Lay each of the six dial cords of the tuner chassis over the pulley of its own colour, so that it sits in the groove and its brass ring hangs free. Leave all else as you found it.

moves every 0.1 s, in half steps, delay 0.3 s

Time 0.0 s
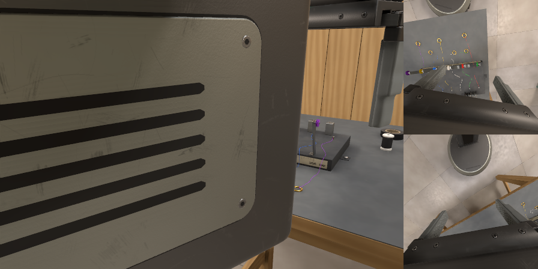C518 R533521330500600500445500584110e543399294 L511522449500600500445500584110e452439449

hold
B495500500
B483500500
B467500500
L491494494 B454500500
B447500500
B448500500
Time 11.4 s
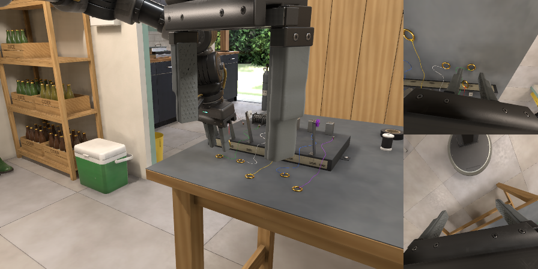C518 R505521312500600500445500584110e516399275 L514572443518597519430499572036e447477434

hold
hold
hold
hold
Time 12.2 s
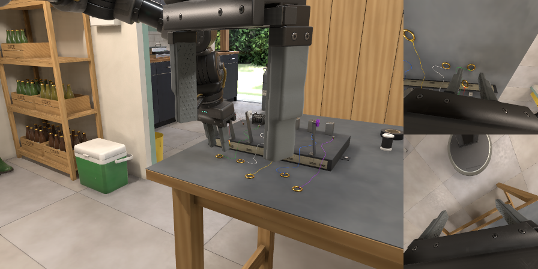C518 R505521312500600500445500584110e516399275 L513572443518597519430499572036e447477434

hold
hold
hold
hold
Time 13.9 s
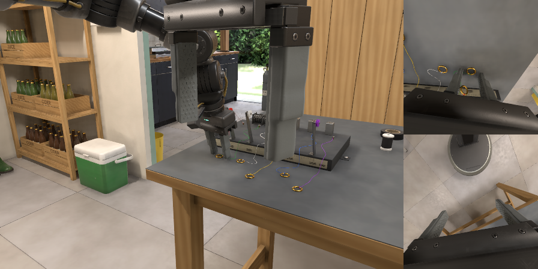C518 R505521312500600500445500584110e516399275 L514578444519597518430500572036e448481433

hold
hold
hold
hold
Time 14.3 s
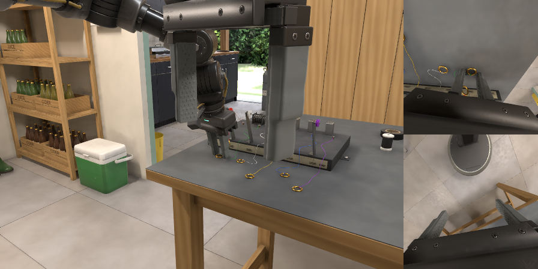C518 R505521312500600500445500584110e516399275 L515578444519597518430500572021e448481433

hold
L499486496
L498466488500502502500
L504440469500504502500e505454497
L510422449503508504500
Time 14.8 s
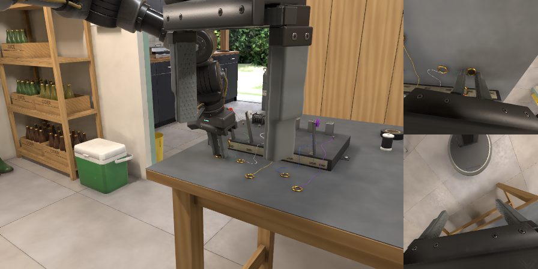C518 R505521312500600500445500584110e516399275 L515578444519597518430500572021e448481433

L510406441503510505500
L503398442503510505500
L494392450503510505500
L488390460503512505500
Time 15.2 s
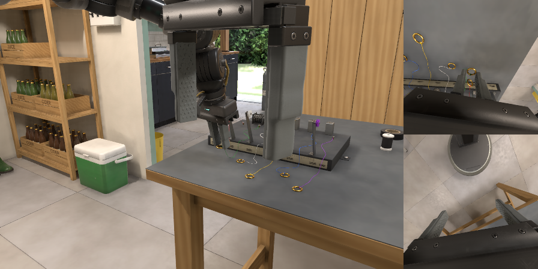C518 R505521312500600500445500584110e516399276 L515568439518597519432499574021e448473433

L490388482503512505500e495422485
L495392507503510505500e492410479
L491408535503506505500e479424486
L474436552503504504500e463456499
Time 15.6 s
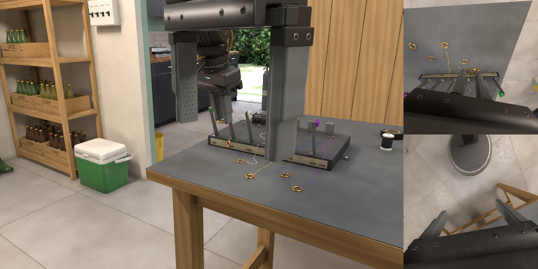C518 R505521312500600500445500584110e516399276 L515547429517597520438495578021e448461431

L453470561e444486515
L439494559e433502524
L434506554e431508524
L438508547
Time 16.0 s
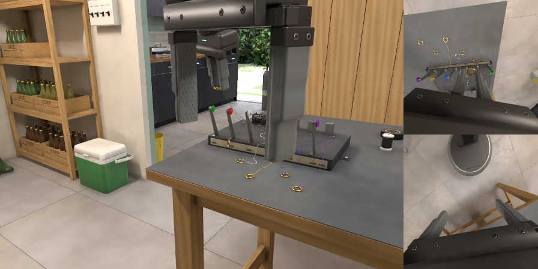C518 R505521312500600500445500584110e516399276 L512529433515597521442491581021e444447429

L454506534
L472502522
L486500511
hold
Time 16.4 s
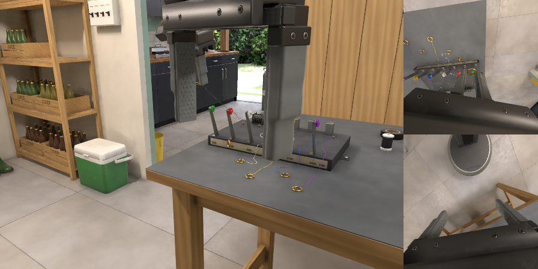C518 R505521312500600500445500584110e516399276 L500529444515597521443491582021e431448433

hold
hold
hold
hold
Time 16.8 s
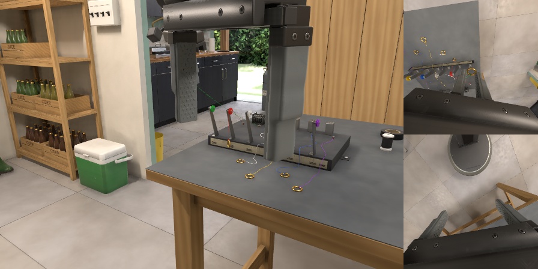C518 R505521312500600500445500584110e516399276 L496529447515597521443491582021e427449435

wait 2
L495510495
L490522490
L485530487
L485532487
L485538487
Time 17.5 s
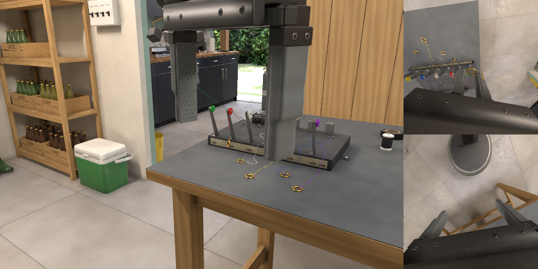C518 R505521312500600500445500584110e516399276 L496530447515597521443491581021e427449435

L489544486
L495558485
L503574483
L518586490e531540504
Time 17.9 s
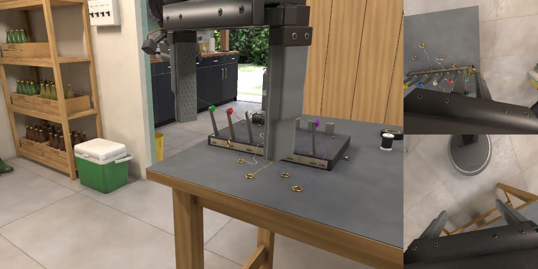C518 R505521312500600500445500584110e516399276 L493536445515597521443491581021e425453436

L533588499502502498500e545542499
L544580517
L547570531
L546552544
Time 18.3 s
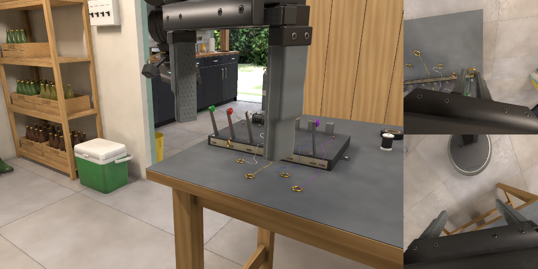C518 R505521312500600500445500584110e516399276 L494550442515597521443491581021e428460437

L540536547502500498500
L531518541
L522508528
hold
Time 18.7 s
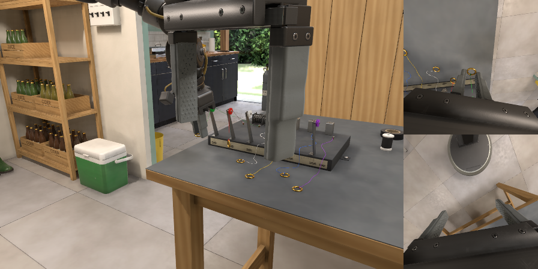C518 R505521312500600500445500584110e516399276 L502565447515596521443491582021e438469436

L503500504
hold
hold
hold
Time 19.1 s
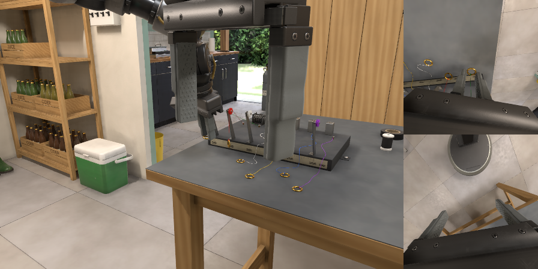C518 R505521312500600500445500584110e516399276 L507568453516596522443491582021e442472435

L500500500500500500515
hold
hold
hold
hold
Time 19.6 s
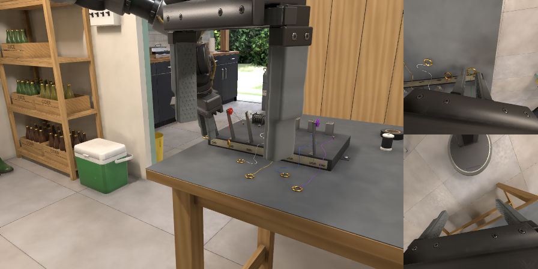C518 R505521312500600500445500584110e516399276 L507568453516596522443491582021e442472435

hold
hold
hold
L498496478500500498500
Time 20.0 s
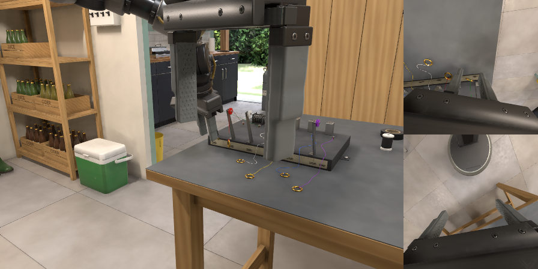C518 R505521312500600500445500584110e516399276 L507568453516596522443491582036e442472435

L501494455497500495500
L534496434496502491500
L569500427494502489500
L589508427494502491500
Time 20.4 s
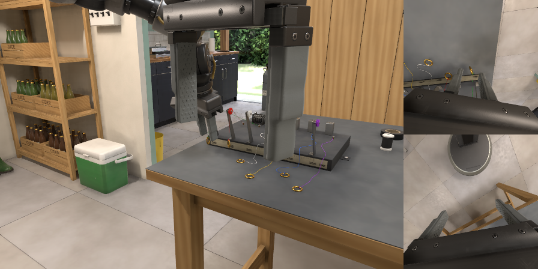C518 R505521312500600500445500584110e516399276 L507567452517596522443491582036e441472436

L585516438494500493500
L561524459497500495500
L537526480
L515518495
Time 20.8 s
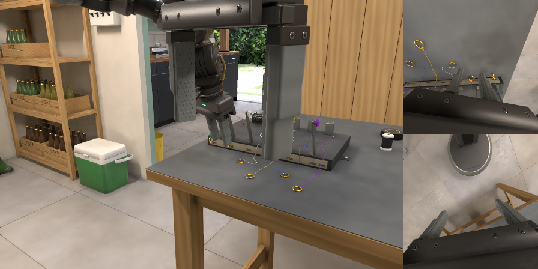C518 R505521312500600500445500584110e516399276 L517567439523596518444498583036e447473433

Le507502496
hold
hold
hold
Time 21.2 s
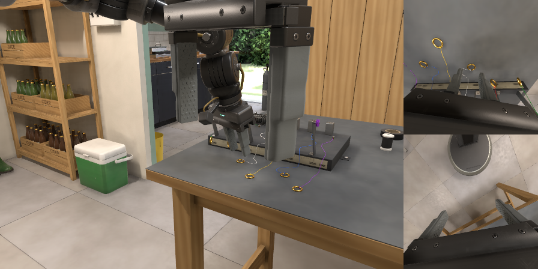C518 R505521312500600500445500584110e516399276 L526572433525595517444500583036e455478430

hold
hold
hold
hold
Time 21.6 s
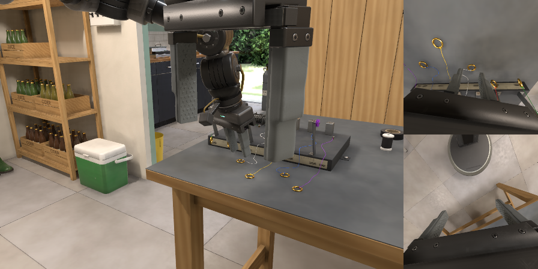C518 R505521312500600500445500584110e516399277 L526572433525595517444500583036e455477430

hold
hold
hold
hold
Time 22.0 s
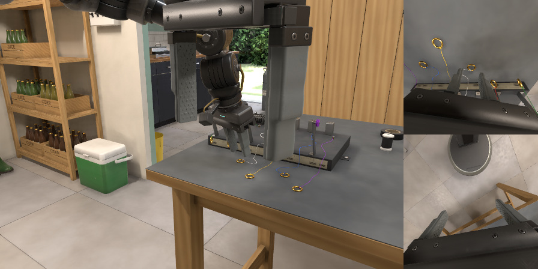C518 R505521312500600500445500584110e516399277 L526572433525595517444500583036e455477430

hold
hold
hold
hold
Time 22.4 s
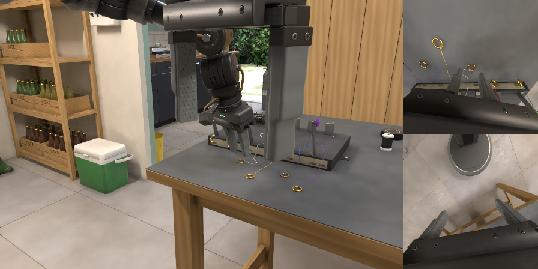C518 R505521312500600500445500584110e516399277 L526572433525595517444500583036e455477430

L500500500
hold
hold
hold
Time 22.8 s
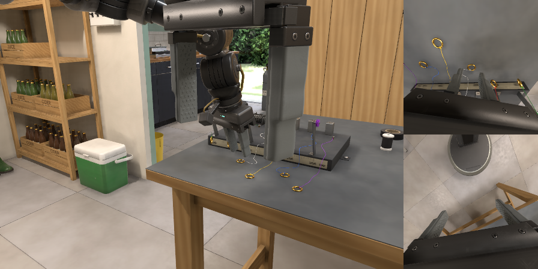C518 R505521312500600500445500584110e516399277 L526572433525595517444500583036e455477430

L505514503
L507526505
L507530505
L505522505
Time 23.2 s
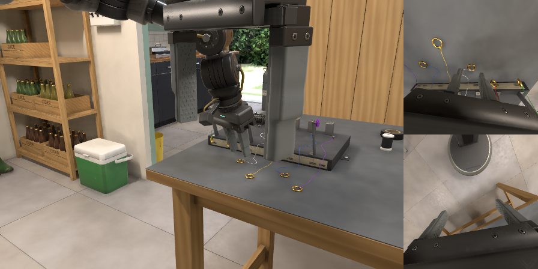C518 R505521312500600500445500584110e516399277 L527572433525595517444500583036e455478430

L505512503
L502506500
hold
hold
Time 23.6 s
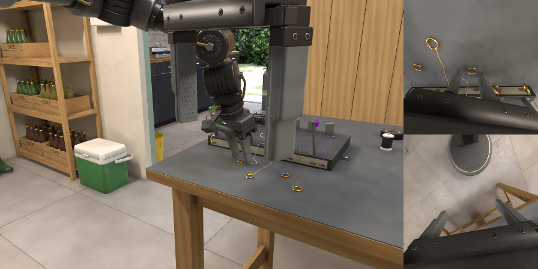C518 R505521312500600500445500584110e516399277 L528577434525595517444500583036e457481429

L500500500500500500479
hold
hold
hold
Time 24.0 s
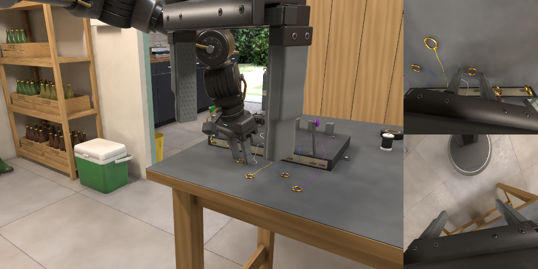C518 R505521312500600500445500584110e516399277 L528578434525595517444500583036e457481429

hold
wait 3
L497486496
L496468489502502500500
L500442471502502502500e504456497
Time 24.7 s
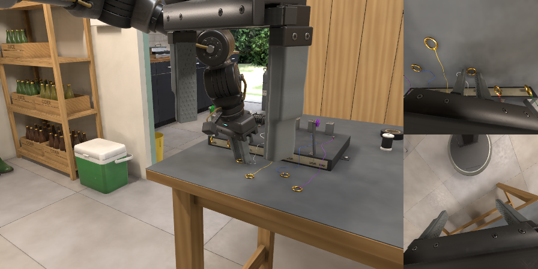C518 R505521312500600500445500584110e516399277 L528578434525595517444500583021e457481429

L505420454505504505500e518442488
L503404444506504507500e519430484
L497394445508504509500e515426483
L490396453506504509500e511424482
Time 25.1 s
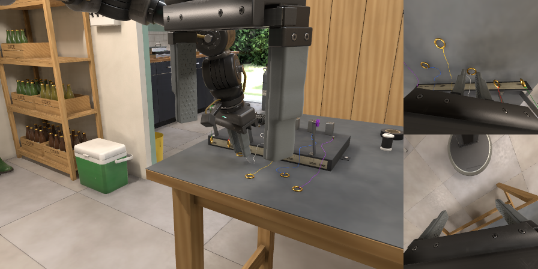C518 R505521312500600500445500584110e516399276 L528568430525595518445498583021e457474429

L486392462506504507500e506422480
L488390482506504507500
L495392503506504507500
L495408524505504505500e488428482
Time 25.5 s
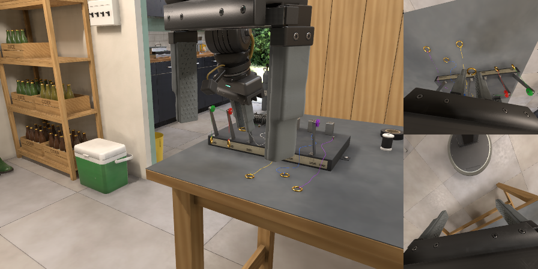C518 R505521312500600500445500584110e516399276 L527547420521595522447492585021e459459425

L489432535503502504500e481438488
L482462532
L480486522500500502500
L486500511
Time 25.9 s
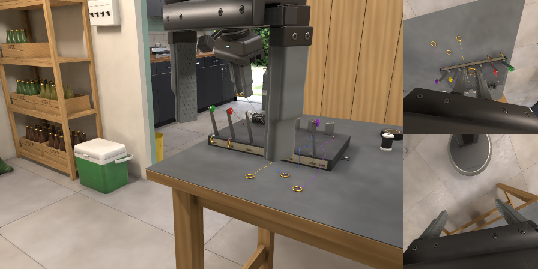C518 R505521312500600500445500584110e516399276 L525531422519595525450488586021e458449423

hold
L500500498
hold
hold
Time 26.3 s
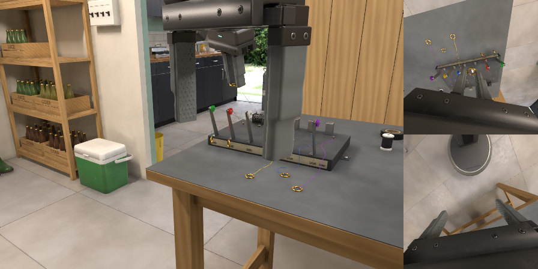C518 R505521312500600500445500584110e516399276 L522528427518595525450487586021e454445423

hold
hold
hold
L500500500
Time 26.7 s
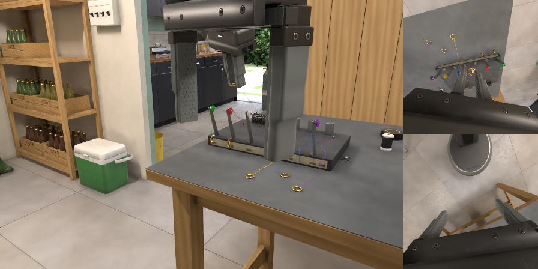C518 R505521312500600500445500584110e516399276 L522528426518595525450487586021e454445423

hold
hold
L494510493
L491522486
L488532482
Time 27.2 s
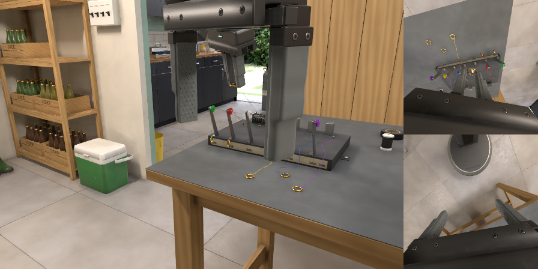C518 R505521312500600500445500584110e516399276 L522528426518595525450487586021e454445423

L488536482
L489540484
L489550484
L489566488502500498500e509534506
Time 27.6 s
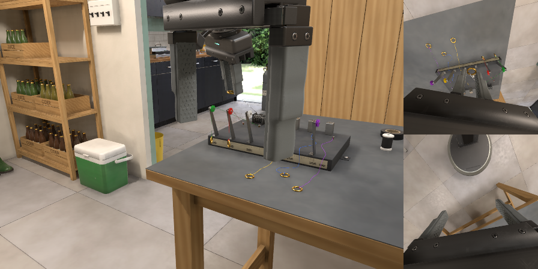C518 R505521312500600500445500584110e516399276 L520532424518595525450487586021e454447424

L494580493
L505592505502500498500
L516596519502500498500
L528592537504500497500
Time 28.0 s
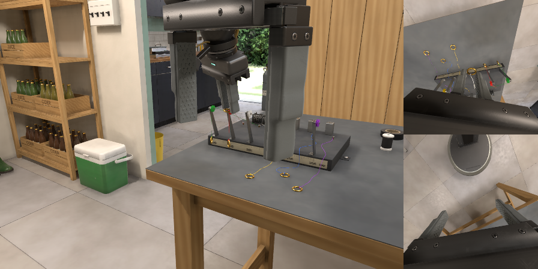C518 R505521312500600500445500584110e516399276 L518543421518595526450487585021e455452426

L535580550e515574503
L538558558
L538540558
L534520546
